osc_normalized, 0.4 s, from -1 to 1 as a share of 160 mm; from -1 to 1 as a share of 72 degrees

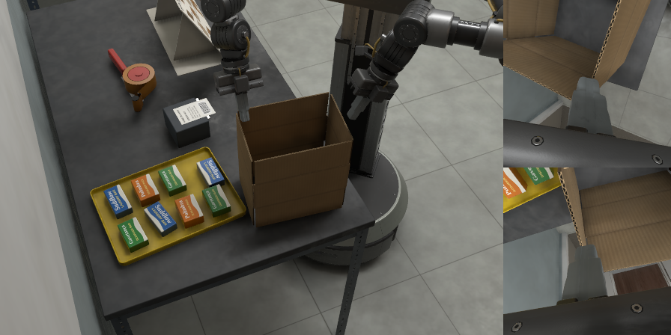R 575 -177 328, 32 27 -91, -61 79 1, 0. L 471 76 326, 26 -34 -90, -55 71 -43, 0. Base. Camera 1554 243 1397, -59 -25 -77, -36 93 -2

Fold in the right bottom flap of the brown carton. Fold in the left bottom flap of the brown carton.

[-0.014, -0.095, -0.204, -0.011, -0.009, -0.024, 1.00, 0.011, -0.021, -0.203, 0.007, 0.001, -0.024, 1.00, -0.001, 0.000, 0.001]
